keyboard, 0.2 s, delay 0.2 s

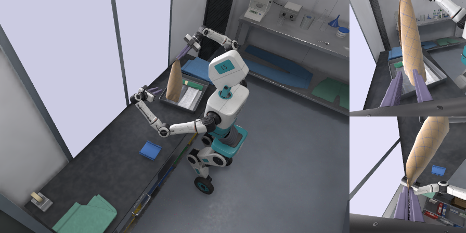R 90 1117 1440, -66 61 -44, 72 32 -62, 2. L -49 1339 1325, 59 37 72, 78 0 -63, 27. Base. Camera 1639, 4 78 62, 100 -6 0

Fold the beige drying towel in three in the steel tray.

R> w1 j1 x1 L> a1 w1 e1
